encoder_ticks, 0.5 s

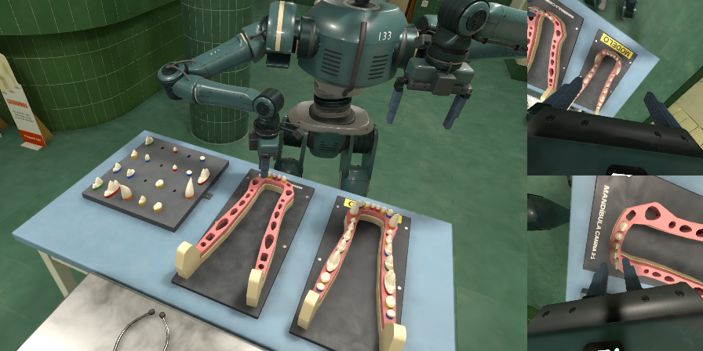R joints 47 60 -61 135 -111 97 -35, 311 -221 58, 1 0 -100, 98 21 1, 26. L joints 116 31 -90 98 -65 100 -110, 417 100 320, 0 0 -100, 0 100 0, 110. Torso joints 441. Base. Camera 1074 -199 677, -76 -2 -64, -8 99 6
2579,2736,1357,3581,780,3149,1652,26,3371,2397,1028,3166,1304,3186,795,110,441,0,0,2048

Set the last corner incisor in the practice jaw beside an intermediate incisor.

2531,2970,1446,3593,890,3045,1806,26,3370,2398,1028,3166,1304,3186,794,110,441,0,0,2048
